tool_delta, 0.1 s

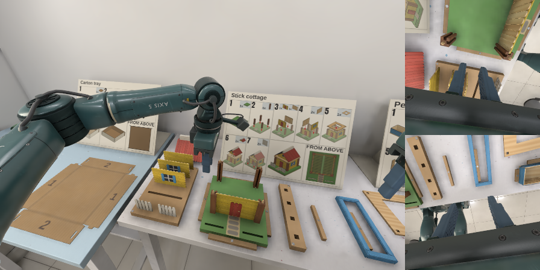R 386 262 209, 0 100 0, 98 0 -18, 55. L 15 328 363, 0 100 0, -23 0 -97, 24. Base. Camera 462, 0 53 85, 100 0 0

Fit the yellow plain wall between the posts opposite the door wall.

R500500500 L447463508500500500500 B500500500
